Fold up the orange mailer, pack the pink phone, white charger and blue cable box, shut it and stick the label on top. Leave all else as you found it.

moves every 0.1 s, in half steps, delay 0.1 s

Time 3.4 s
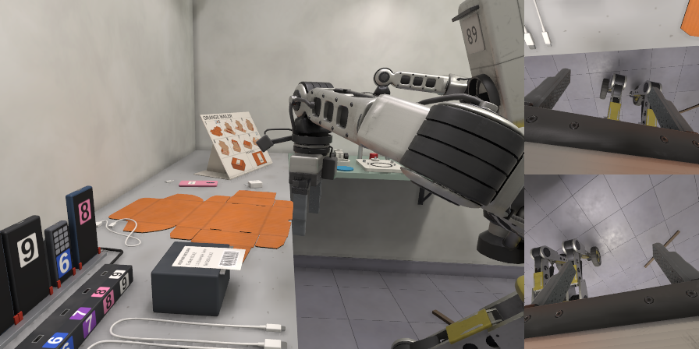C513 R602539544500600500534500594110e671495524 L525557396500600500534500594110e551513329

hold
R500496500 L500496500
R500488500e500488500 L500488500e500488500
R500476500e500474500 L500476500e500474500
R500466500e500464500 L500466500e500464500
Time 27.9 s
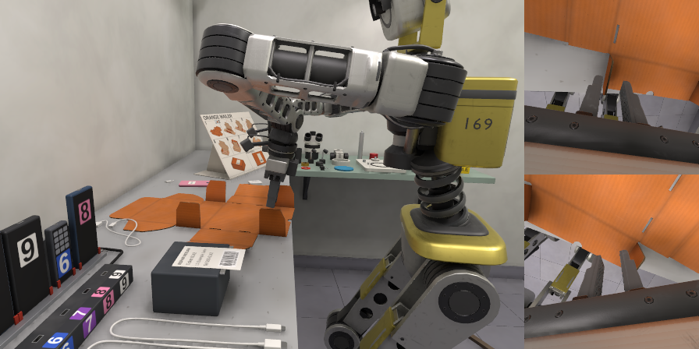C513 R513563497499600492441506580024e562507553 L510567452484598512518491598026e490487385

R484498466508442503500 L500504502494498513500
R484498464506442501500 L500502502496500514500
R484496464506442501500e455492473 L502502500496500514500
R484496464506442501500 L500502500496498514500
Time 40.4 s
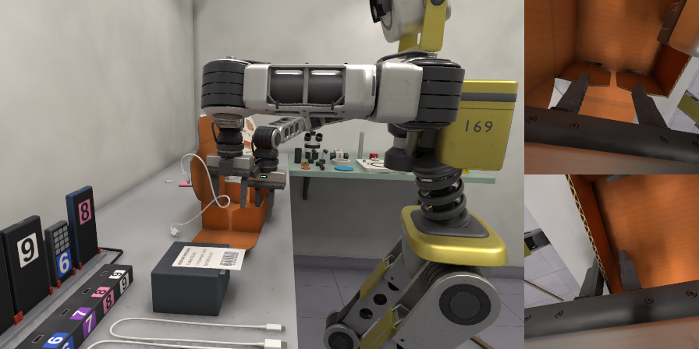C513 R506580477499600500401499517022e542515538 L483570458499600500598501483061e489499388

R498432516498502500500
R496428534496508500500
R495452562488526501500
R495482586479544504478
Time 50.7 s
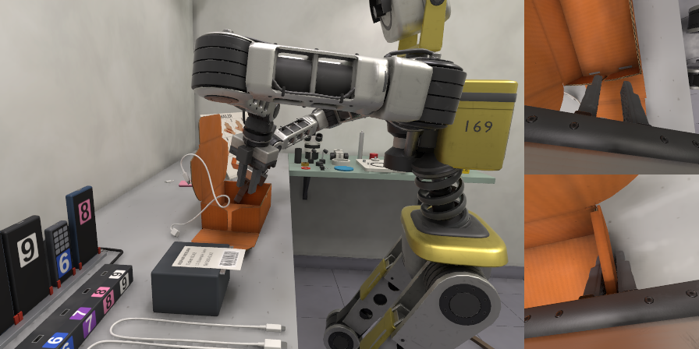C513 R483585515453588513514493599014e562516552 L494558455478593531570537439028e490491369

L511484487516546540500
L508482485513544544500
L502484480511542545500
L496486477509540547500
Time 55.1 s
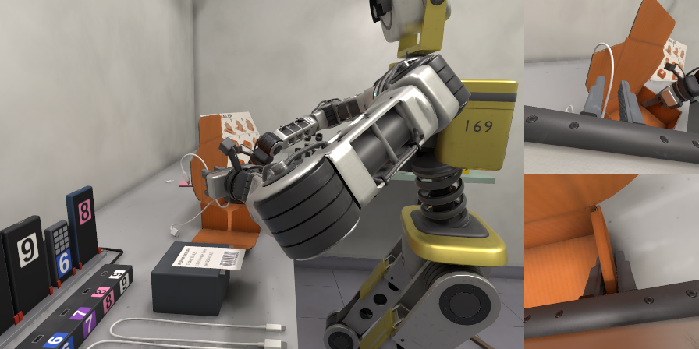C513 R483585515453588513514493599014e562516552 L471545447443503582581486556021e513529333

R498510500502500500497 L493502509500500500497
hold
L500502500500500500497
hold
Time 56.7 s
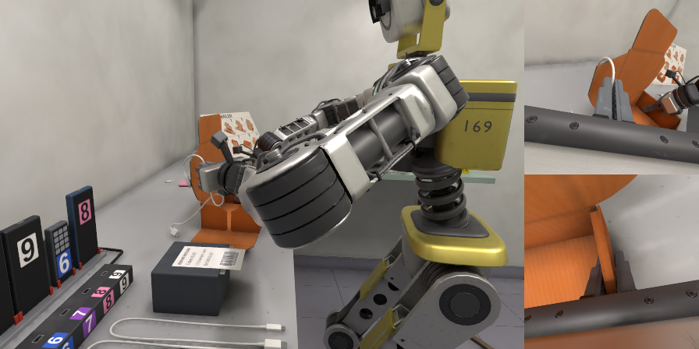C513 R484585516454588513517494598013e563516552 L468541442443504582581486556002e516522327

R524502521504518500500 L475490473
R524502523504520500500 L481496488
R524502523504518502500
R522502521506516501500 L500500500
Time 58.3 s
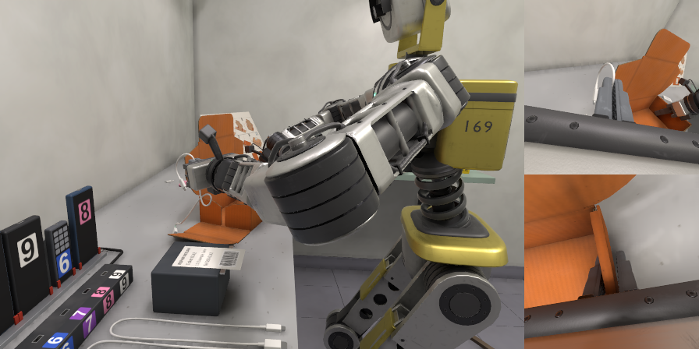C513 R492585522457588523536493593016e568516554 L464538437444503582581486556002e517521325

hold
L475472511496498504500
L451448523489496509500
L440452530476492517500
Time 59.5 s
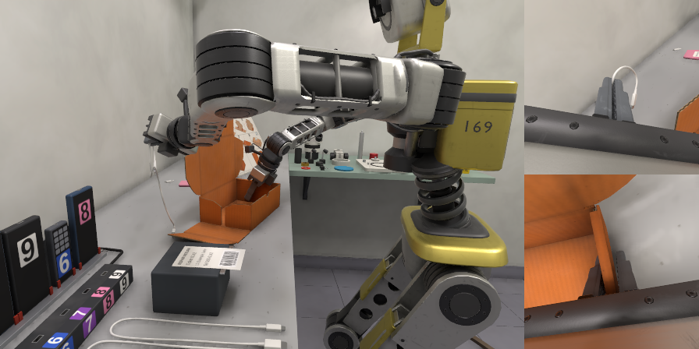C513 R492585522457588523536493593016e568516554 L431529452425524562563555554002e493491356

L432508531449494521500e487436599
L432508531450496519500e493452602
L432506531450498515500e497472600
L434508531448498512500e503486599
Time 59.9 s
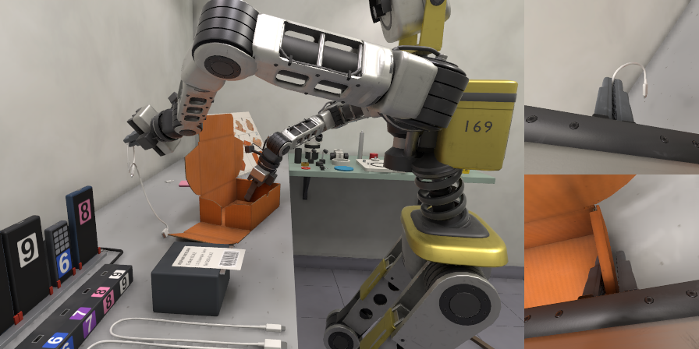C513 R492585522457588523536493593016e568516554 L416530459419534548551581529002e491481378

L434510533448498512500e507506599
L436508533457500509500e508524595
L438508533467502504500e511544588
L459506524480502502500e508542559
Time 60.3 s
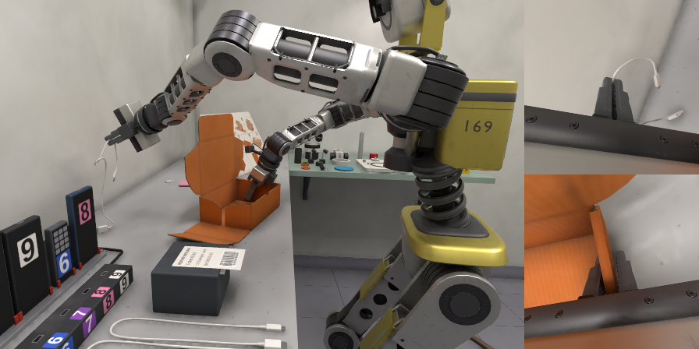C513 R492585522457588523536493593016e568516554 L401531466415541534543590499002e493485399

L485508510
hold
hold
hold
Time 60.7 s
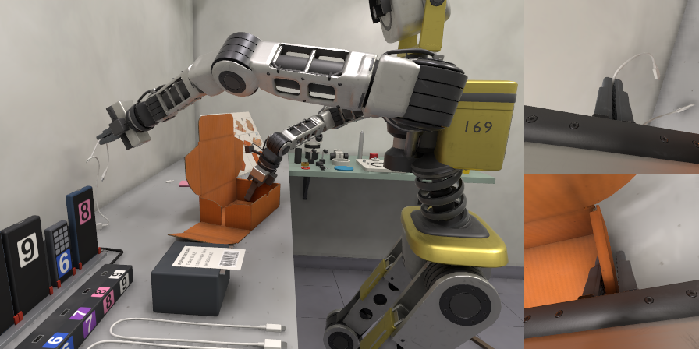C513 R492585522458588523536493593016e568516554 L397532468415543532543590494002e493488402

hold
hold
L500504502
hold
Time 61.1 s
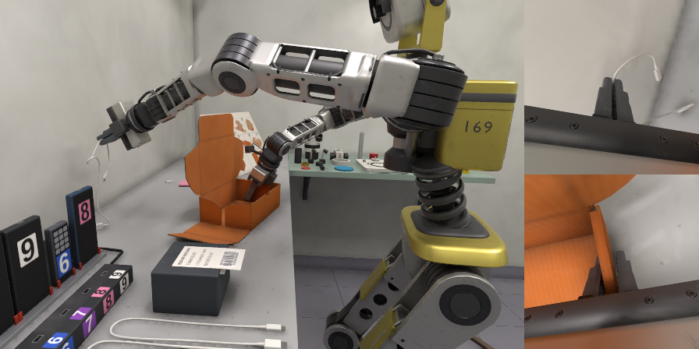C513 R492585522458588523536493593016e568516554 L397532468416543532543590494002e493488402

hold
L500502500
hold
hold
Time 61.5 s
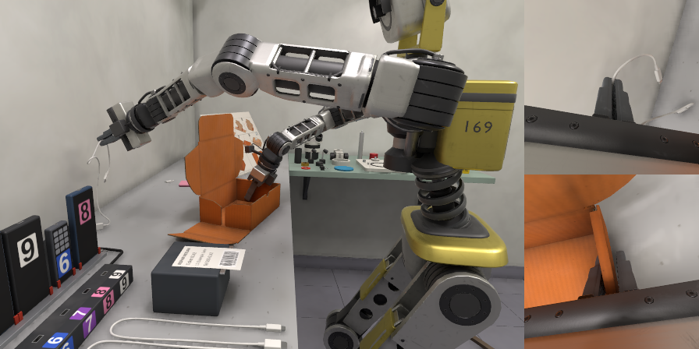C513 R492585522458588523536493593016e568516554 L398532468416543532543590494002e493488402

hold
hold
hold
hold
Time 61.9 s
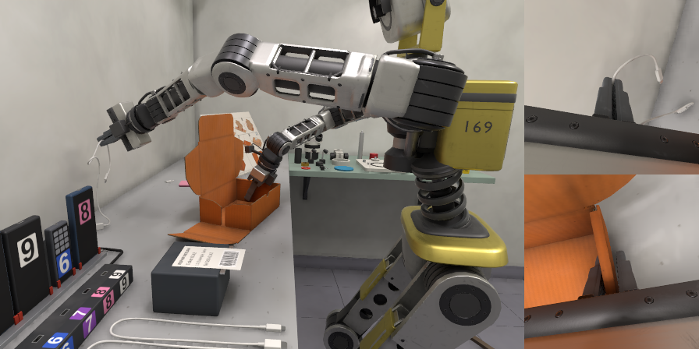C513 R492585522458588523536493593016e568516554 L398532468416543532543590494002e493488402

hold
L491498513500512514500
L483496528501526528500
L485506529501528526500e491558489
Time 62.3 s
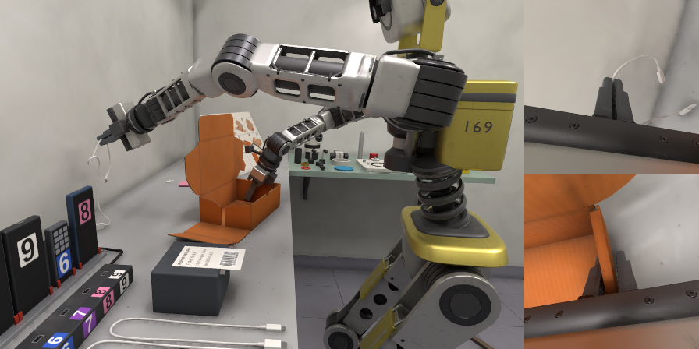C513 R492585522458588523536493593016e568516554 L396532470415536538536593491002e493492402

L496534514499518508500e491554487
L506560497497504490500e498532496
L515562492499496476500e500508502
L520560486498490468500e500498504
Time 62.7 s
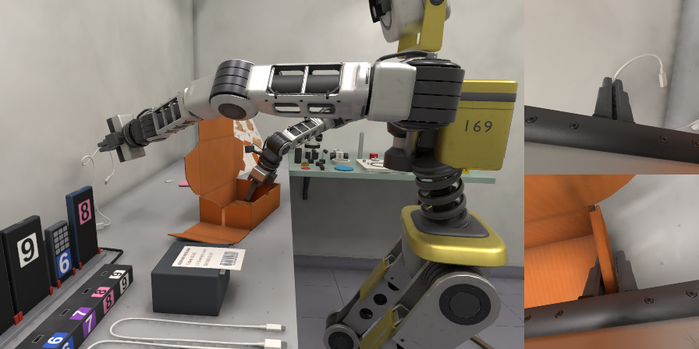C513 R492585522458588523536493593016e568516554 L396541472419535546534593488002e492499401

L522560482496486461500e502504500
L528568485497484457500e502524504
L536582484499484456500
L542592482501486458500
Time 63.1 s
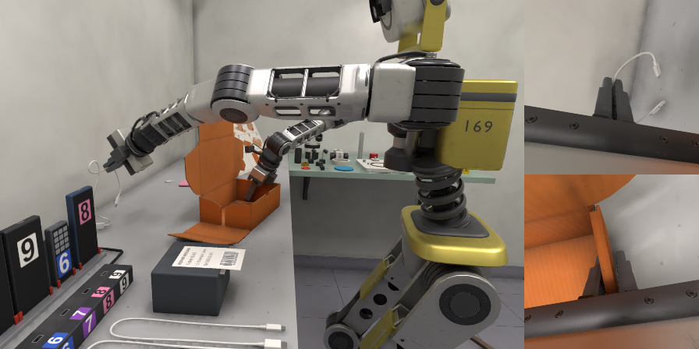C513 R492585522458588523536493593016e568516554 L402555468428559537561579492002e492503401

L545592477501490472500
L545588471
L540578468498500502500
L531568471499502506500
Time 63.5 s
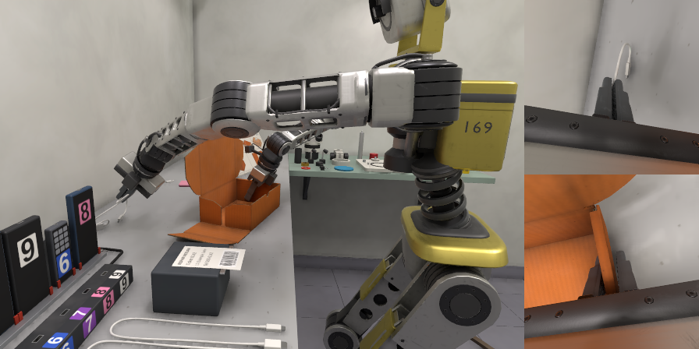C513 R492585522458588523536493593016e568516554 L412574462437570533573568496002e491508395

L522554480e499528474
L515538488
L507520493
L502508498
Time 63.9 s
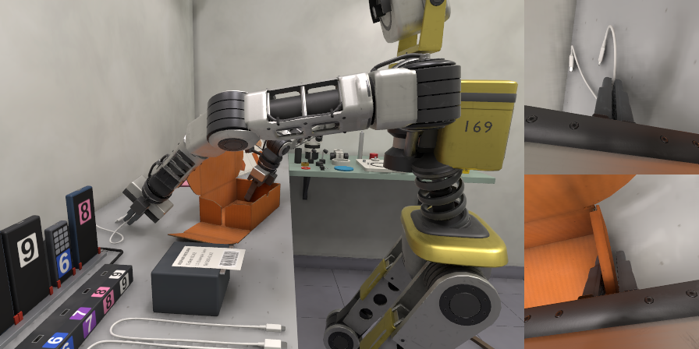C513 R492585522458588523536493593016e568516554 L416584459435568534571570495002e491512391

hold
hold
hold
hold
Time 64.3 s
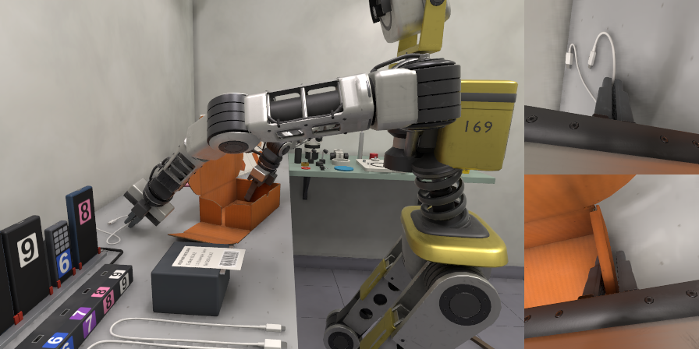C513 R492585522458588523536493593016e568516554 L416585458435568534571570495002e491512391

L500498502
hold
hold
hold
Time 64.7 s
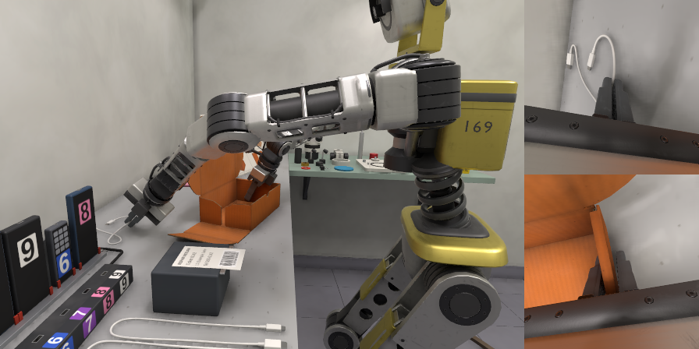C513 R492585522458588523536493593016e568516554 L416585458435568534571570495002e491512391

L511500493
L524498486
L526498485
L521498488
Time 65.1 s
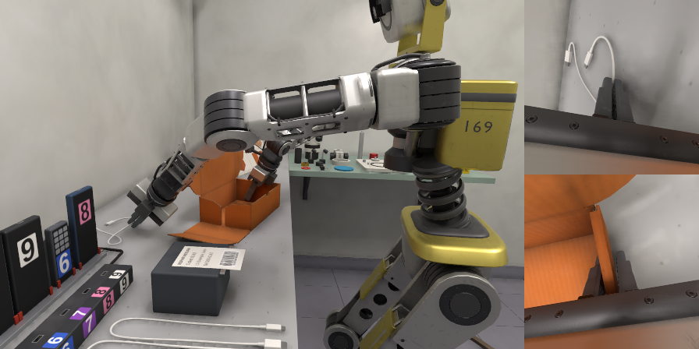C513 R492585522458588523536493593016e568516554 L420584456435568534571570495002e490511385

L513500495
L504502498500500500511
L500502500
hold
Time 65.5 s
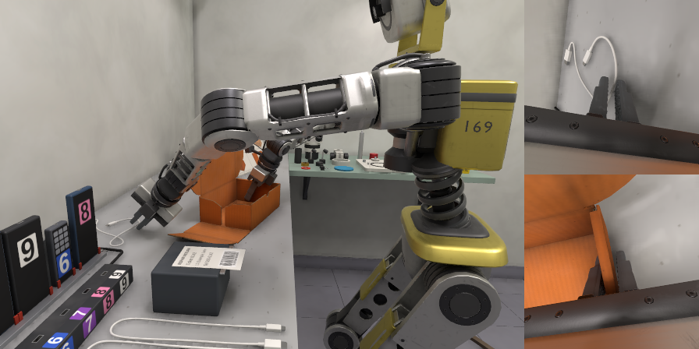C513 R492585522458588523536493593016e568516554 L422584455435568534571570496013e490510383

hold
L502500500
L513500495
L524496486
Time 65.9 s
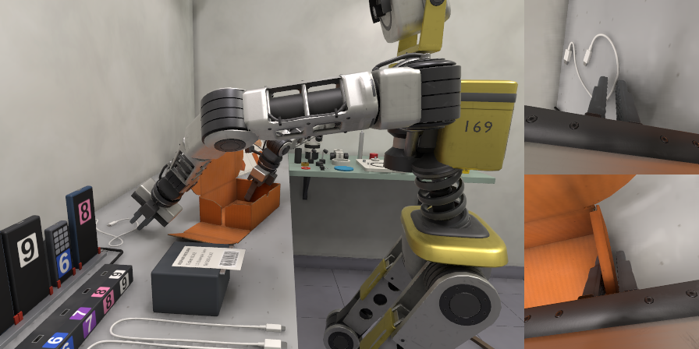C513 R492585522458588523536493593016e568516554 L423584455435568534571570496013e490510382

L530476479
L531458475502498498500e497462453
L527468475516492484500
L525490477530484469500
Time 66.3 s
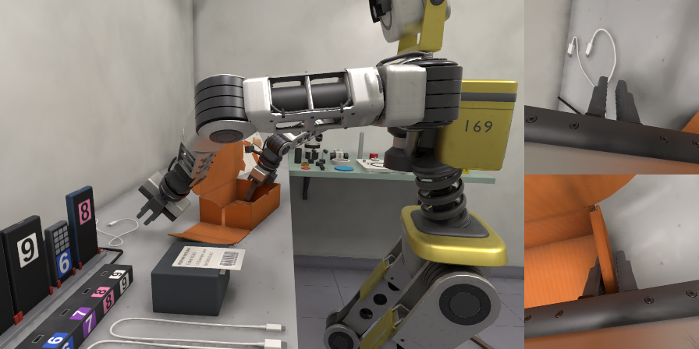C513 R492585522458588523536493593016e568516554 L430578450438570535575566501013e489504372

L523498476534480462500
L523500476535480458497
L523498476533478457500
L523498476529478457497
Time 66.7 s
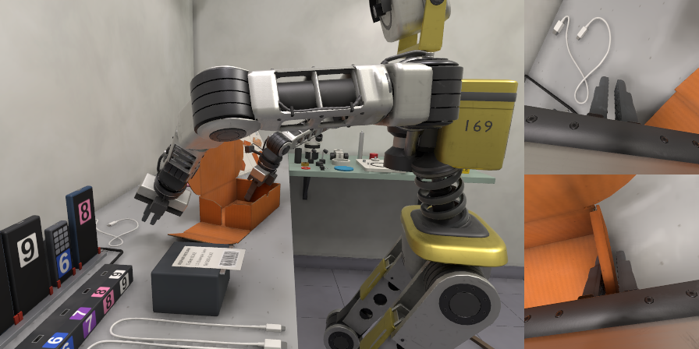C513 R492585522458588523536493593016e568516554 L435577444454576546588537528010e491503362

L523496476527478457500
L523496476525476454497
L525498477523476452500
L525498475521476452500
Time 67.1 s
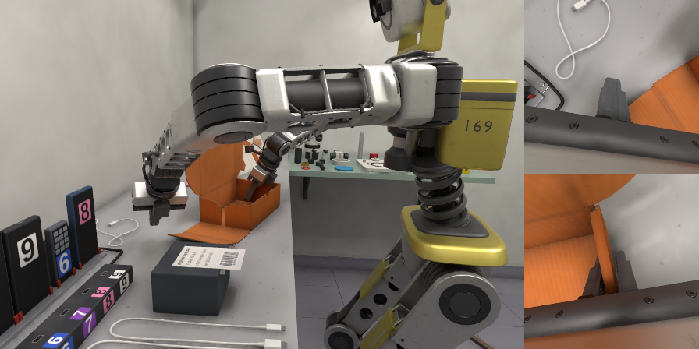C513 R492585522458588523536493593016e568516554 L440576439471579554588499548000e493504354

L525498475517476452500
L525498475516478449500
L525500475514478449500
L525502475512476449500e505506489
